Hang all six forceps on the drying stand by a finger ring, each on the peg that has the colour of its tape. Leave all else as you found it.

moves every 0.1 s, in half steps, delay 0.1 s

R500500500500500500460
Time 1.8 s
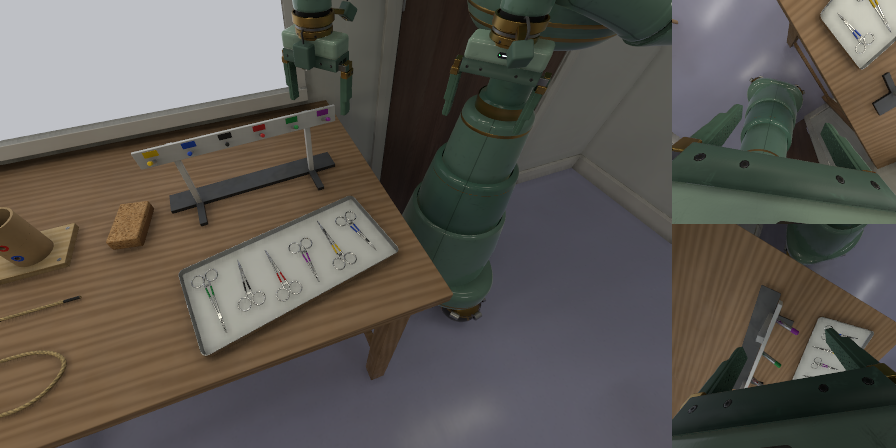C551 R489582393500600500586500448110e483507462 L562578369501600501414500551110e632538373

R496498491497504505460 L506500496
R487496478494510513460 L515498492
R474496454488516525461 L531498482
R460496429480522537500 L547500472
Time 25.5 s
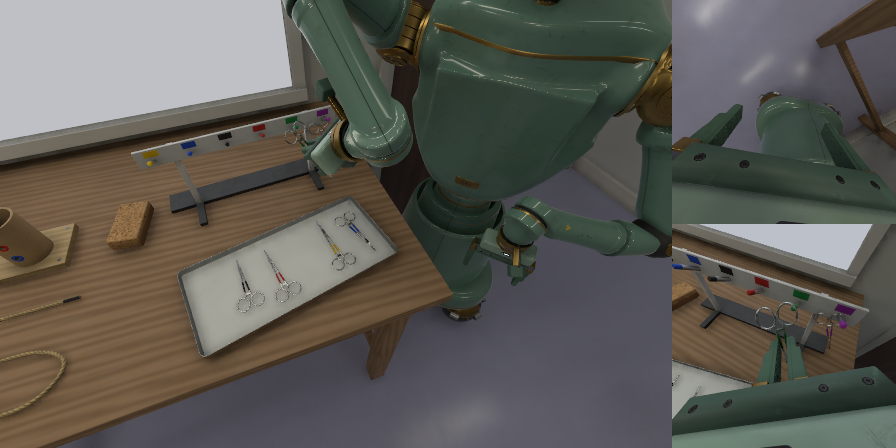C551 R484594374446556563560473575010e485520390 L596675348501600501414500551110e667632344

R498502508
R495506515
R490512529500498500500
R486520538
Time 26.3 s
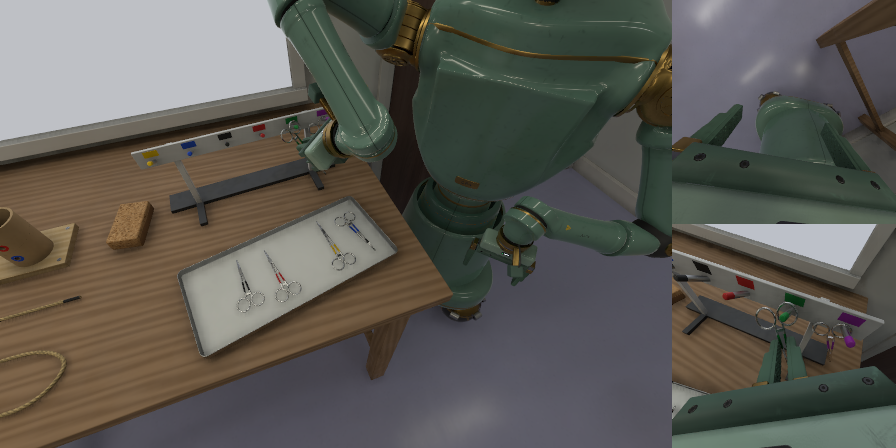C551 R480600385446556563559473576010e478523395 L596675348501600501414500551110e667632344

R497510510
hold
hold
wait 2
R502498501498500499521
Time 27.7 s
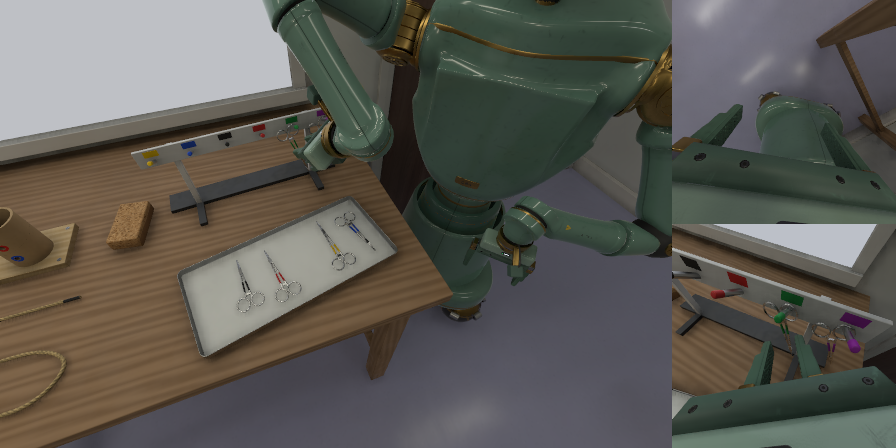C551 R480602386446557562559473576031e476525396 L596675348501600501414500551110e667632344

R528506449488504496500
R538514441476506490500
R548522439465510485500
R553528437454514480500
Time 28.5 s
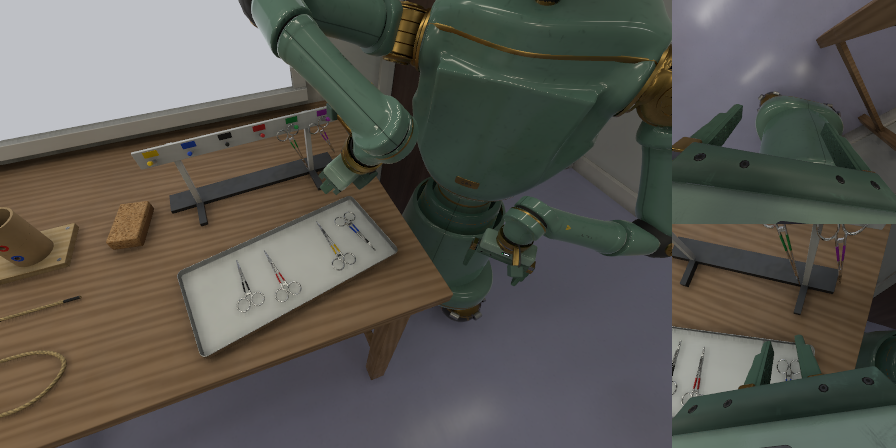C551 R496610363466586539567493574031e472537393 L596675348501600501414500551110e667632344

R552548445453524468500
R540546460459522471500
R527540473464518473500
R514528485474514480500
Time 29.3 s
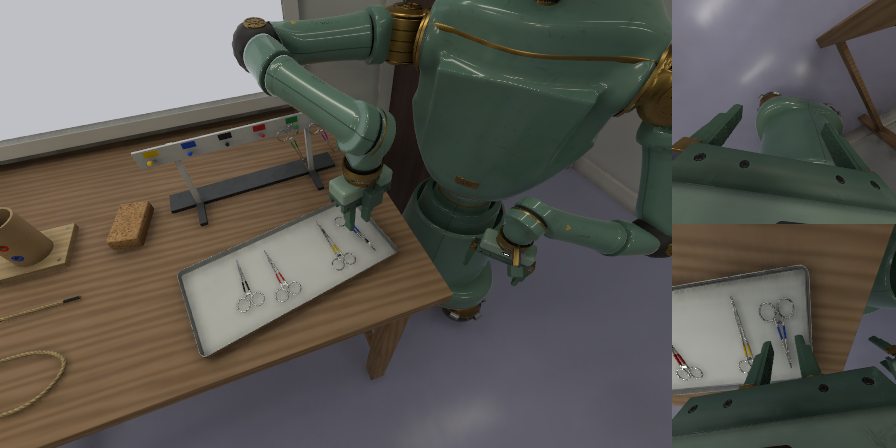C551 R508623349499600500582501557031e462558403 L596675348501600501414500551110e667632344

hold
hold
hold
R498516504
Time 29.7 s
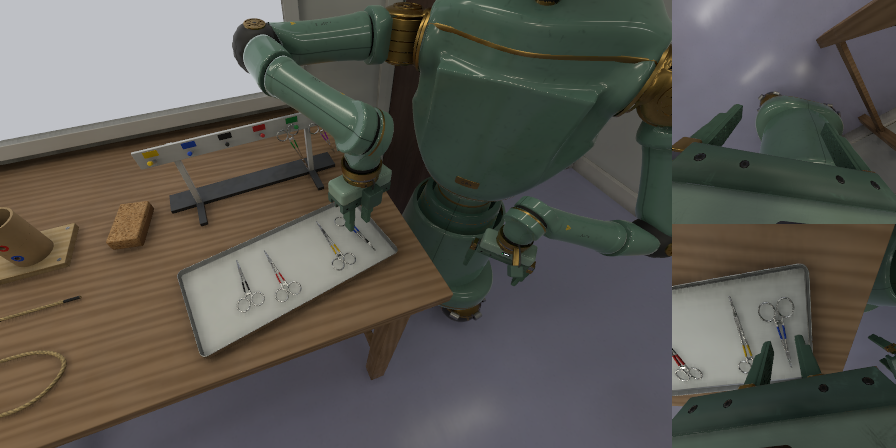C551 R508624349500600499583500556031e462559404 L596675348501600501414500551110e667632344

R496530503500498500500
R496532503
R497524501
hold
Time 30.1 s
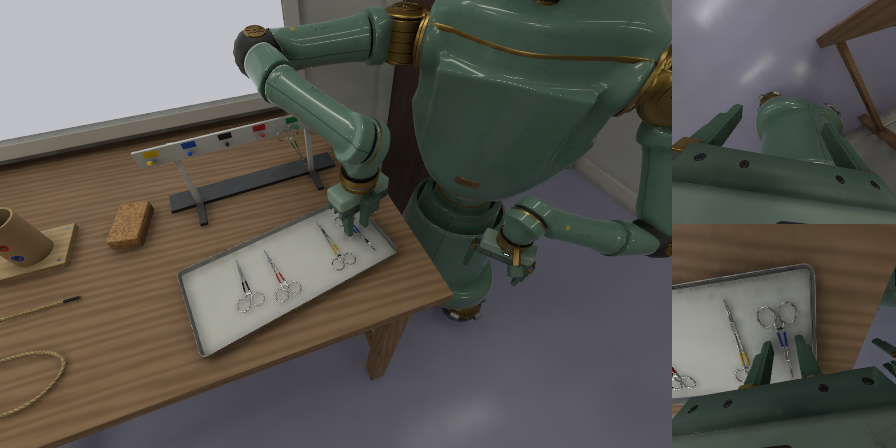C551 R507629350500600500582500557031e462561404 L596675348501600501414500551110e667632344

R500504500
hold
hold
R502500501
R502498501
hold
R500498500
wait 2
R500498500500500500469
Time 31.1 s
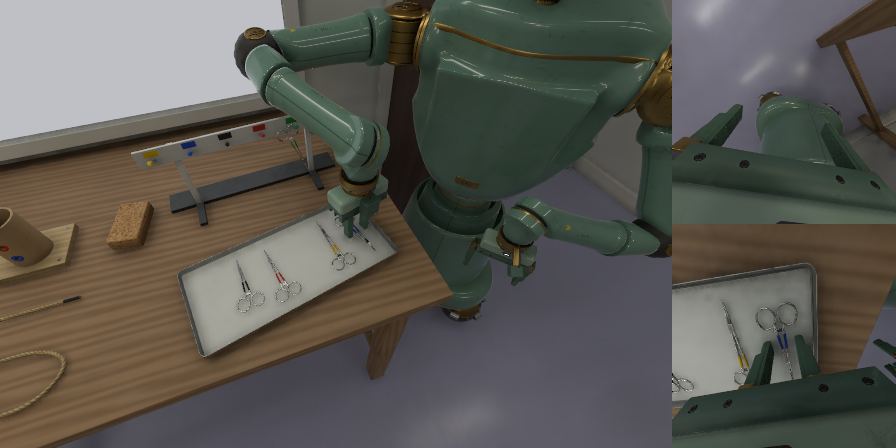C551 R507630350500600500582500557031e461562404 L596675348501600501414500551110e667632344

hold
hold
hold
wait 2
R501490503
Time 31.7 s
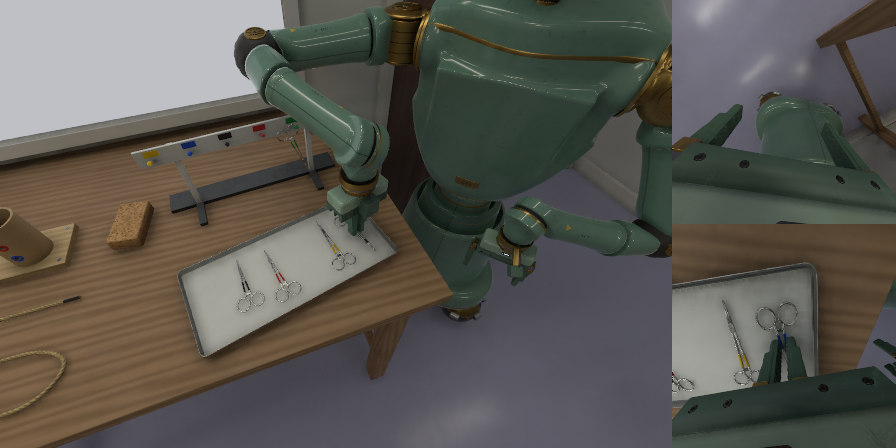C551 R507630350500600500582500557009e462562404 L596675348501600501414500551110e667632344

R499476502502500501500
R488452501503498504500
R475430501508496506500e504446502
R451412500516492512500
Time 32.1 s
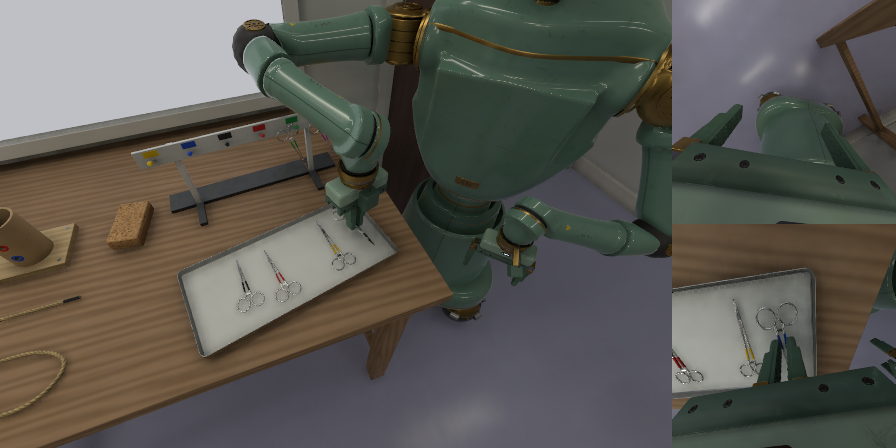C551 R506623350499600501581501558009e461559404 L596675348501600501414500551110e667632344

R428404500524490519500
R408412501530488521500
R396432502534486526500
R390452501538484528500
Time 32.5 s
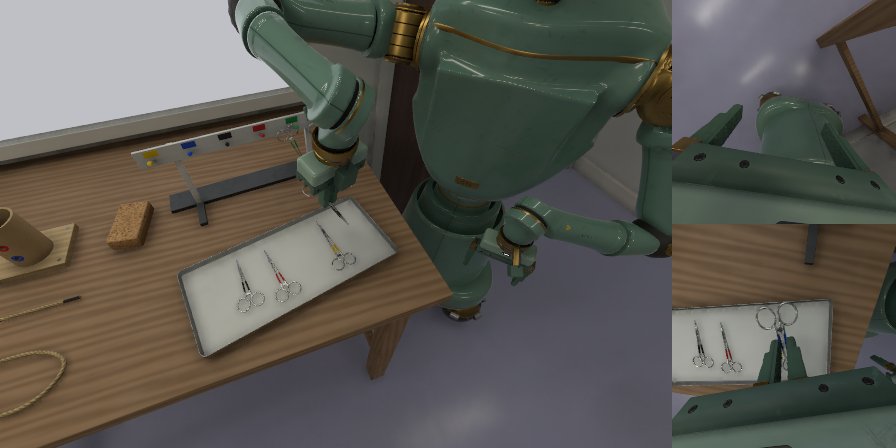C551 R490605350487598517577499564009e464544404 L596675348501600501414500551110e667632344

R391468499539484526500
R388478500539484524500
R388482500539486524500
R387480502539486524500
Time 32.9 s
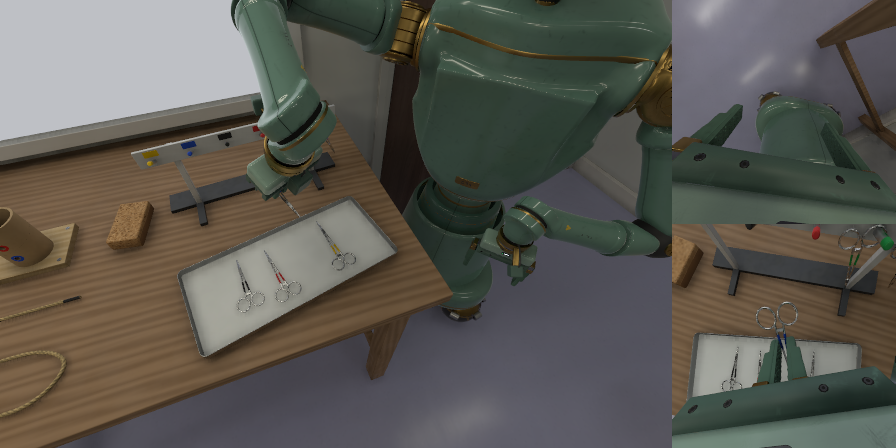C551 R468599350470586540570492571009e471533398 L596675348501600501414500551110e667632344

R389480503539486524500e531502451
R394480507539486521500e519520458
R400484513541486520500
R422488517539488517500
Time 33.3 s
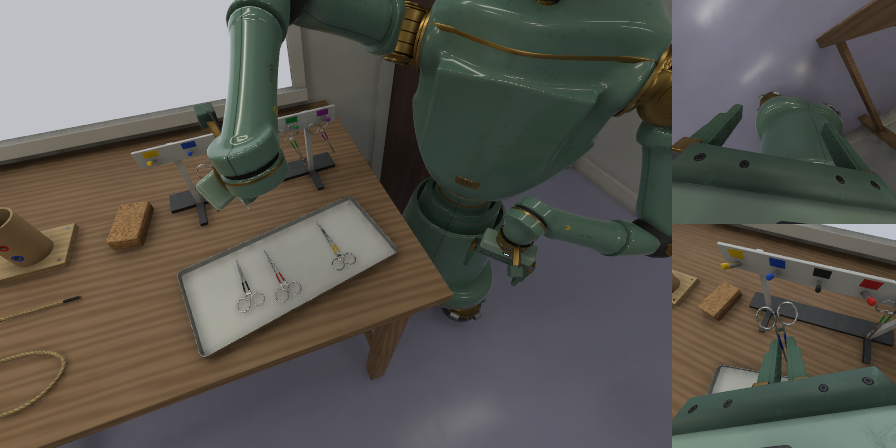C551 R445595351455568558565481574009e477533388 L596675348501600501414500551110e667632344

R444490519534490517500
R471494514523494512500
R487498509514496507500
R496498504507498504500
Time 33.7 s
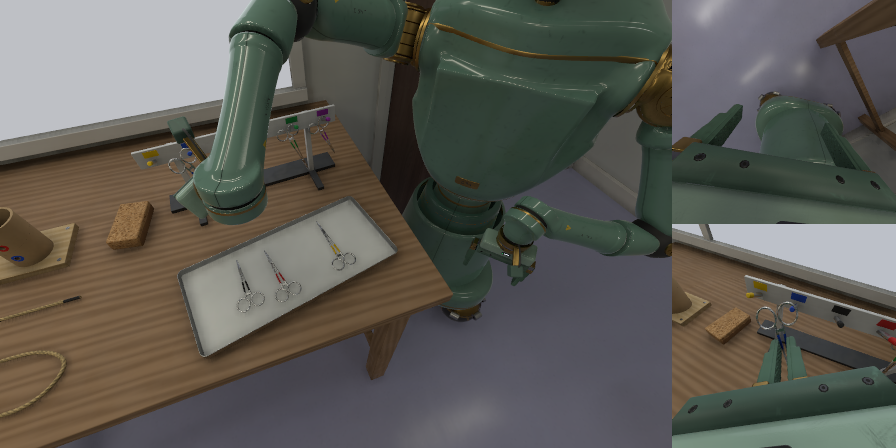C551 R435594355446550567563471572009e480536382 L596675348501600501414500551110e667632344

R498498504504500502500
hold
hold
R500504509
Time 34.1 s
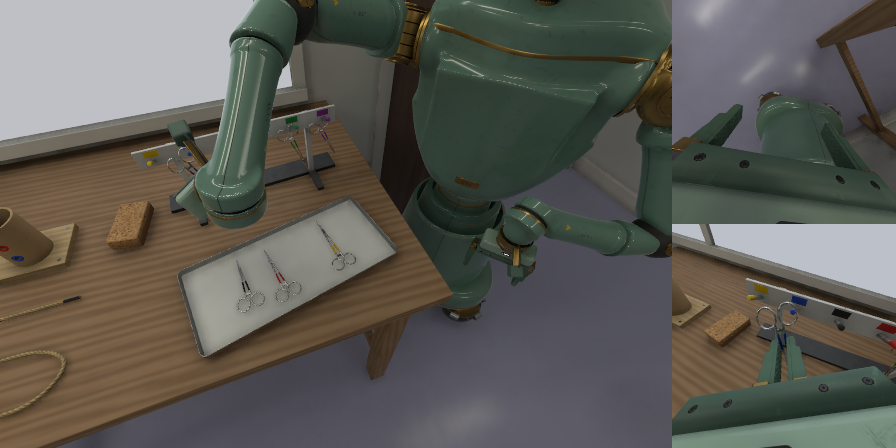C551 R435594355445548568563470572009e480537381 L596675348501600501414500551110e667632344

R498508517501498498500
R491516527
R487522536
R484528541
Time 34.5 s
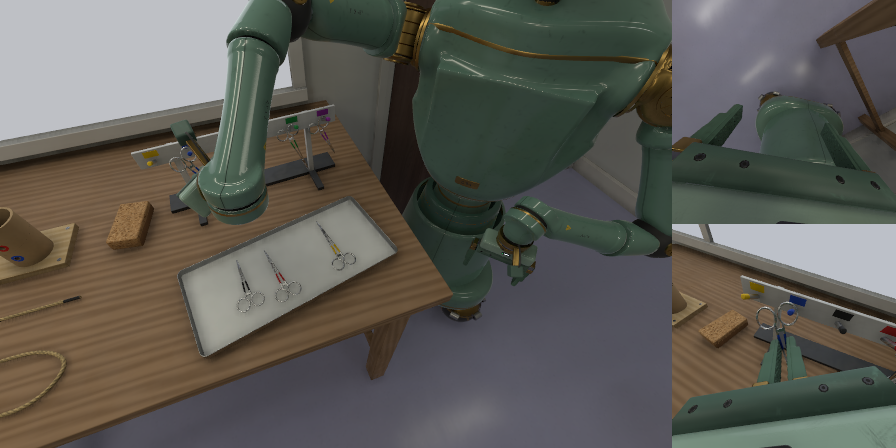C551 R434596359445548568562469572009e478537384 L596675348501600501414500551110e667632344

R484528541e468516533
R488524532e475514528
R494518521
R497508510
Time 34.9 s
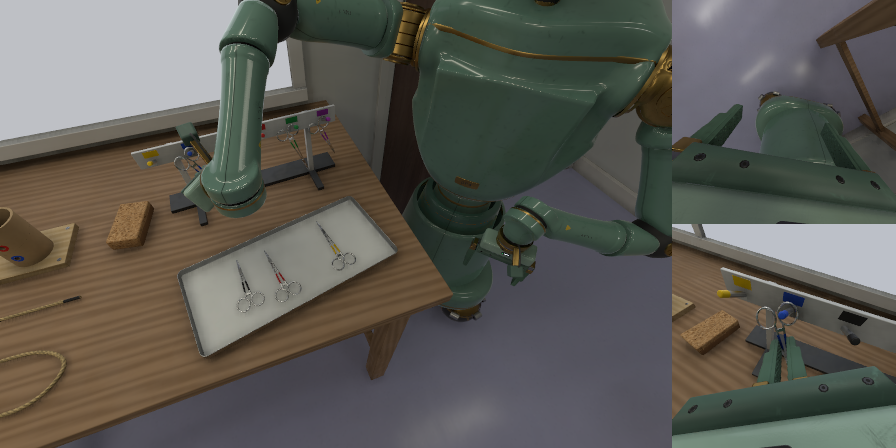C551 R431602366445548568562469572009e472539390 L596675348501600501414500551110e667632344

R500504504
hold
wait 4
R500496500
hold
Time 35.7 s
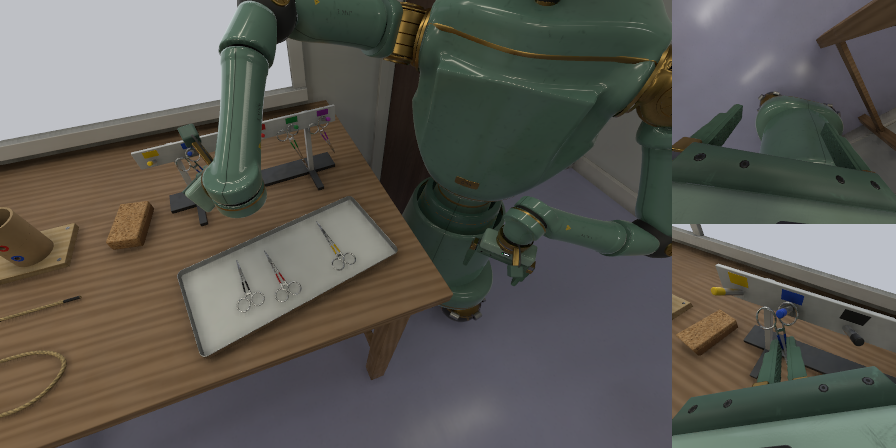C551 R431603367445548568562469572009e472540391 L596675348501600501414500551110e667632344

hold
hold
R502500501500500500521
hold
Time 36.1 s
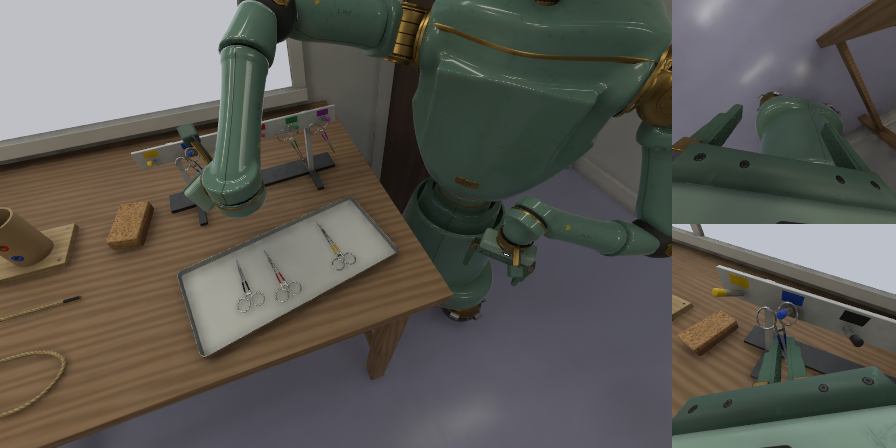C551 R430603367445548568562469572009e472540391 L596675348501600501414500551110e667632344

hold
hold
hold
hold
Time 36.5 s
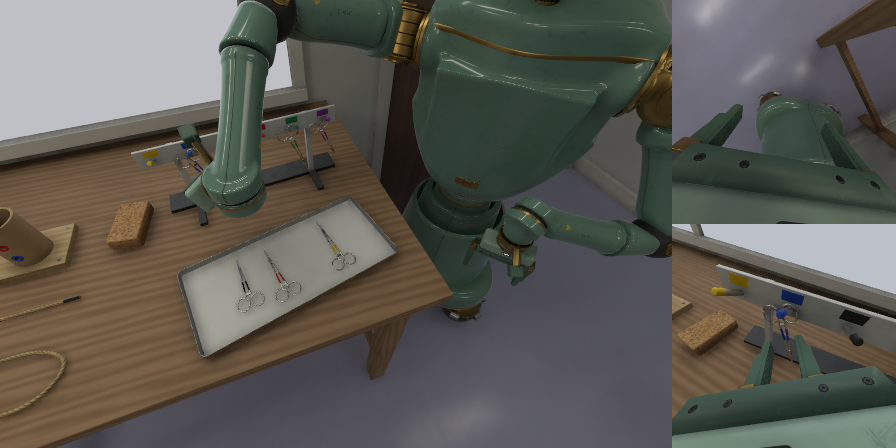C551 R431603367445548568562469572030e472540391 L596675348501600501414500551110e667632344

R504498493
R508498484501500498500
R517500466503496490500
R523504449505488480500
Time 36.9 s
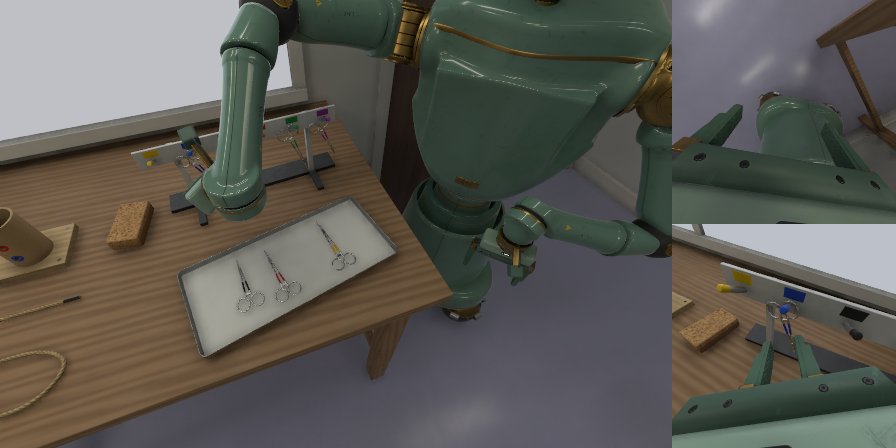C551 R432603365445548569562468572030e473540389 L596675348501600501414500551110e667632344

R528508440509476460500
R529514441513464442500
R529516441516448428500e499510497
R529520441517436421500e492516503
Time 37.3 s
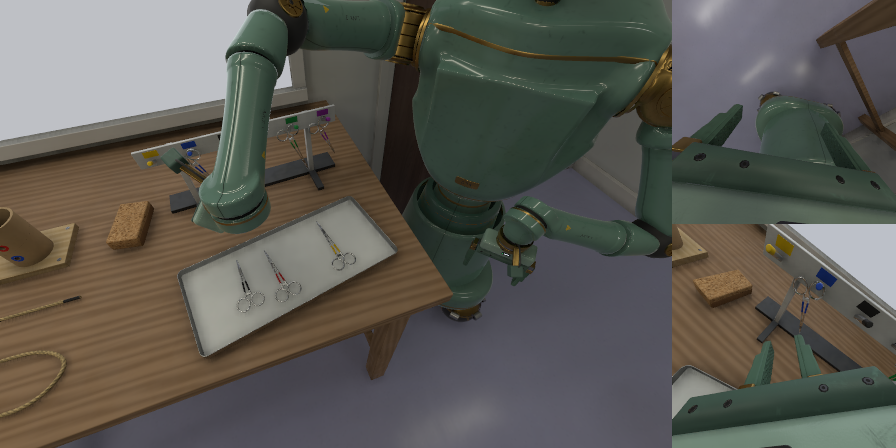C551 R437605352450561562532447578030e476542384 L596675348501600501414500551110e667632344

R529520441513428419500
R529520441511424423500
R532520440507418428500
R533522438502414432500
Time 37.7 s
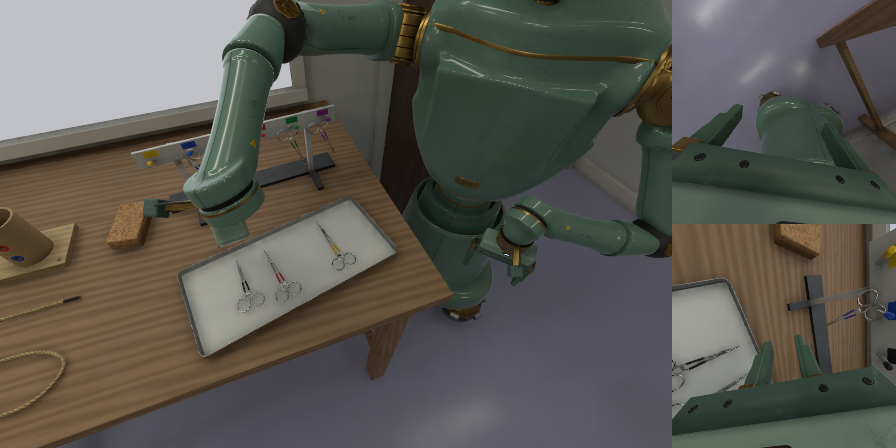C551 R443609340463581545458442570030e476544383 L596675348501600501414500551110e667632344

R530522439498410437500
R529526441493408443500
R528534443487404449500
R525540450485404454500
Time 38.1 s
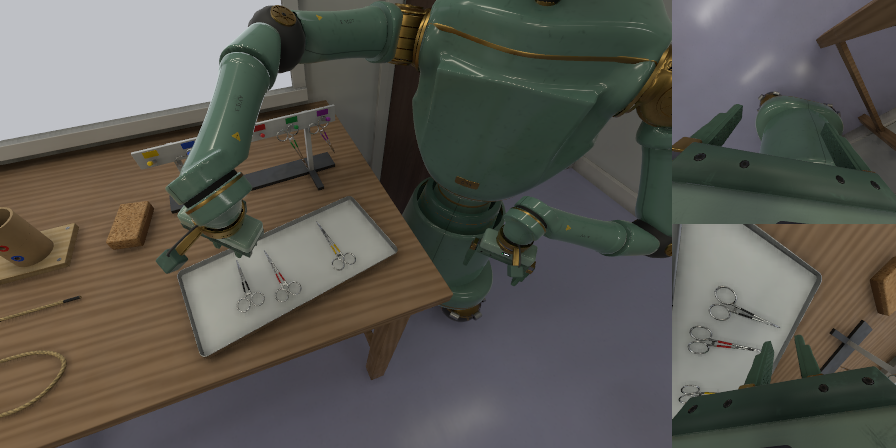C551 R449615327481595524406475525030e475548383 L596675348501600501414500551110e667632344

R520540461483410462500
R512536475480424472500
R506524487483446480500
R502512496489468490500
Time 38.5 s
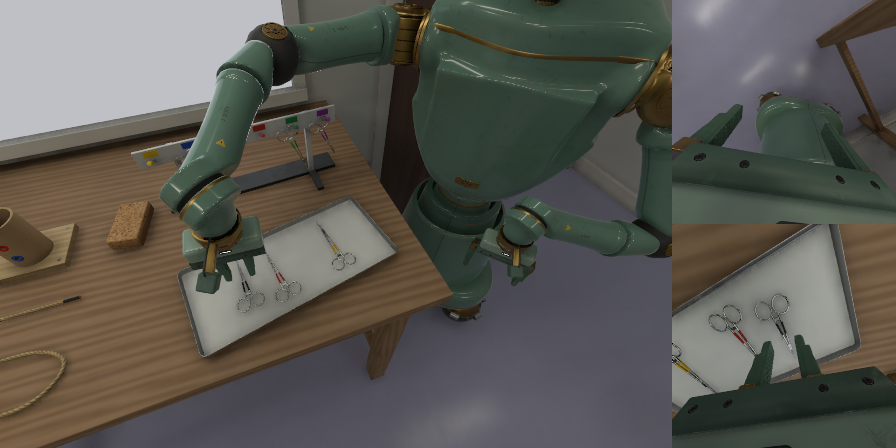C551 R453623319497600504405498468030e472554386 L596675348501600501414500551110e667632344

R502506501494484495500
R502504501496492498500
hold
hold
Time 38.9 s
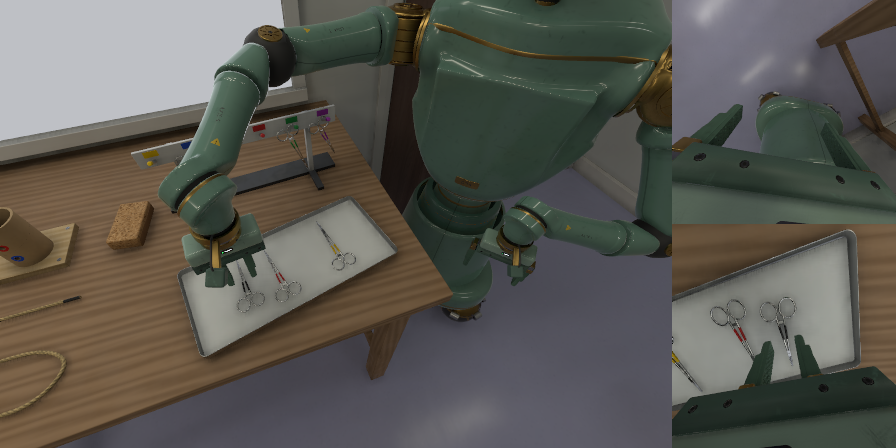C551 R453624319500600500410500457030e470556388 L596675348501600501414500551110e667632344

hold
R498512499500498500500
R499526497
R500530496503498499500
R501524498
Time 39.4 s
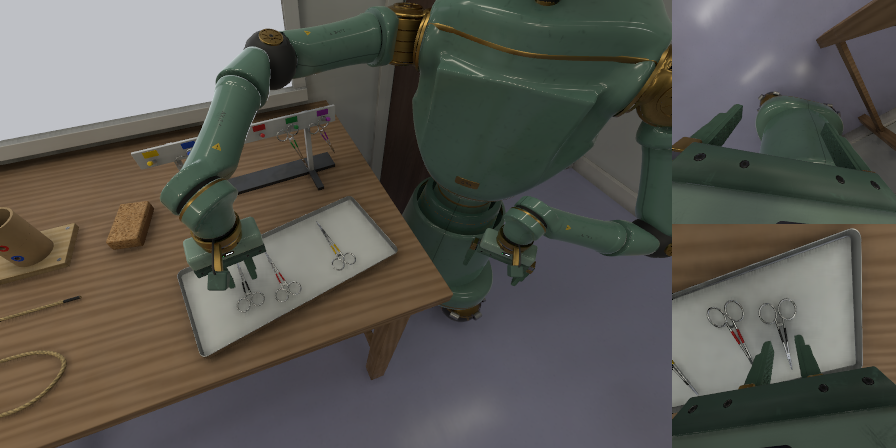C551 R453627319500600500410500456030e470558387 L596675348501600501414500551110e667632344

hold
hold
hold
R500500500499500502470
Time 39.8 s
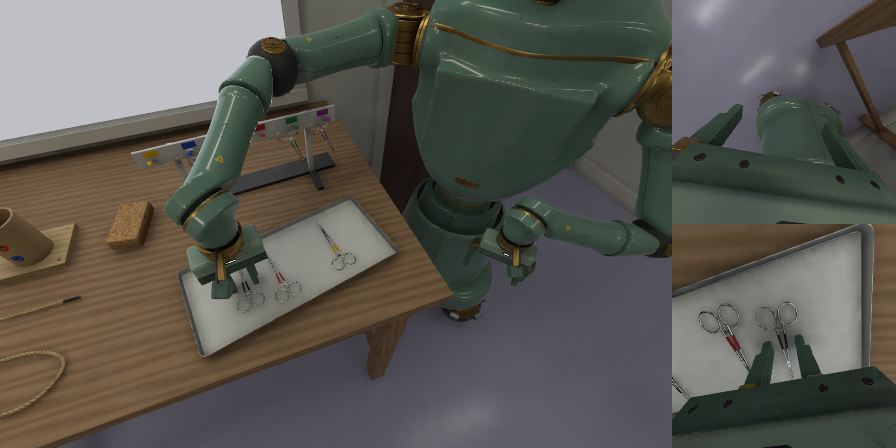C551 R453630318500600501410501456030e471560386 L596675348501600501414500551110e667632344

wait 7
R499500502
hold
hold
hold
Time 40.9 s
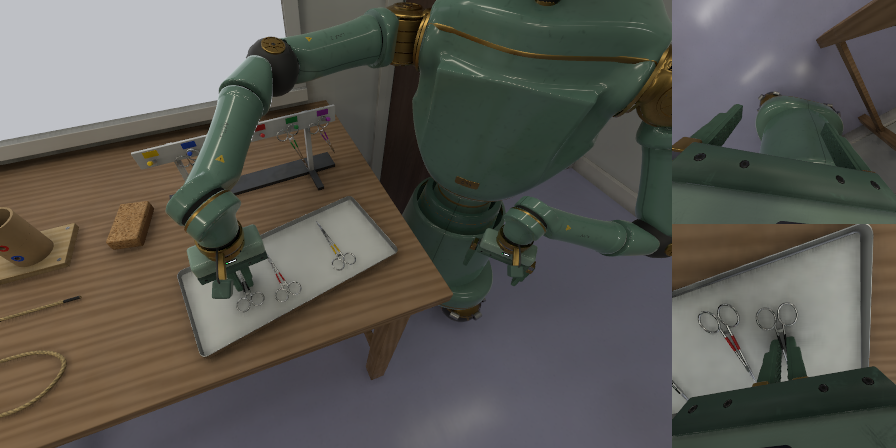C551 R453630318500600501410500456009e471560386 L596675348501600501414500551110e667632344

R501490503
R501476503
R499450506502508501500
R501428512507520504500
R499412524513542511500
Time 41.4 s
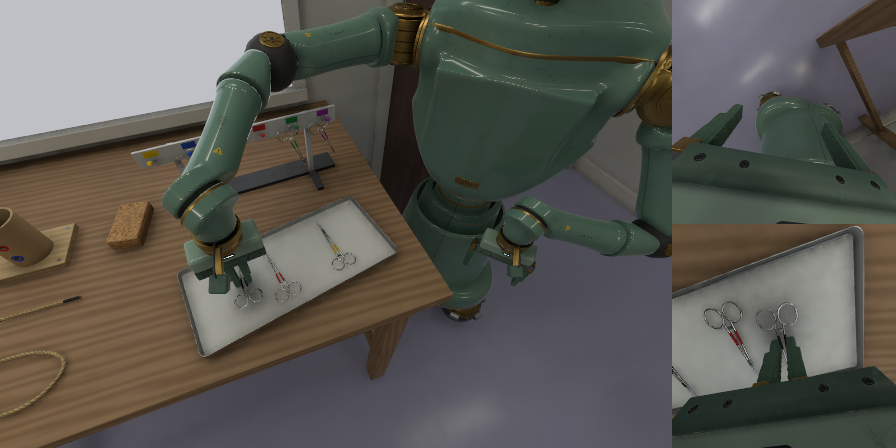C551 R453625319499600501409500458009e470557387 L596675348501600501414500551110e667632344

R499404533518562518500
R500414545521578526500
R500432549520586532500
R499454551519592538500
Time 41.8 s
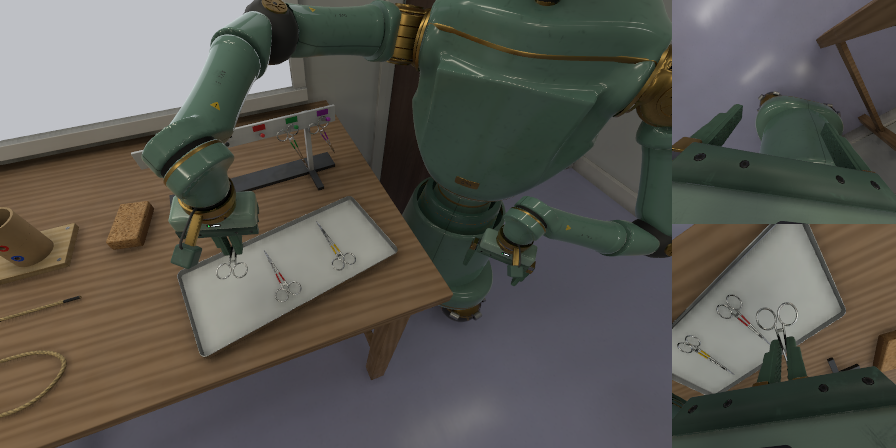C551 R453607325491599514400492496010e472545388 L596675348501600501414500551110e667632344

R500470554516592544500
R500480554514590549500
R499482551509584554500
R499484551506582559500
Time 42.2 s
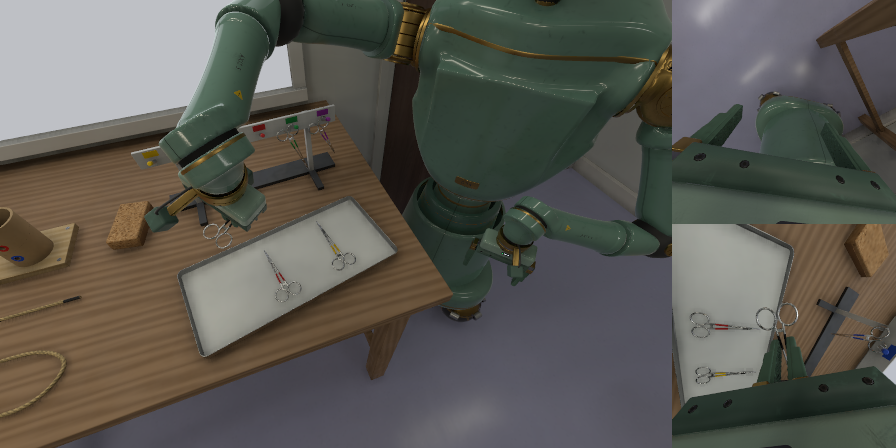C551 R453600336479591536424461553009e475538387 L596676348501600501414500551110e667632344

R501484552504580564500
R500484554502578568500
R497484555499574573500
R497486555496568576500
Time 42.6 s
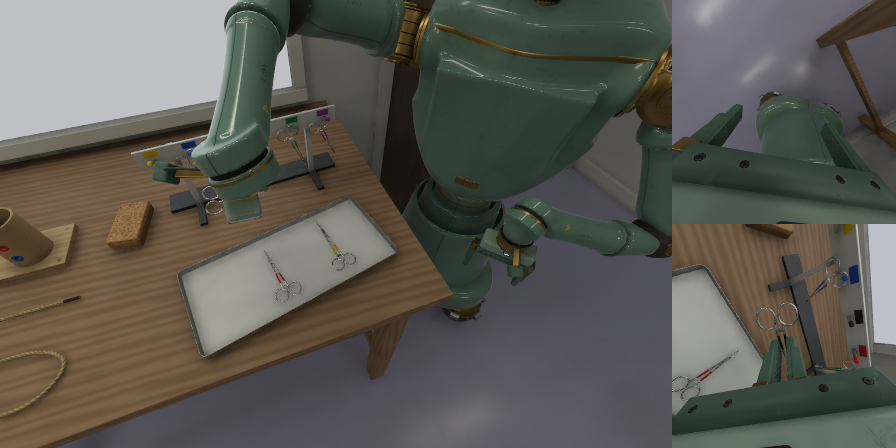C551 R453597346467577555487439578009e478535385 L596675348501600501414500551110e667632344

R495486555495562578500
R493488550492552574500
R493492541493542568500
R496496527496528549500
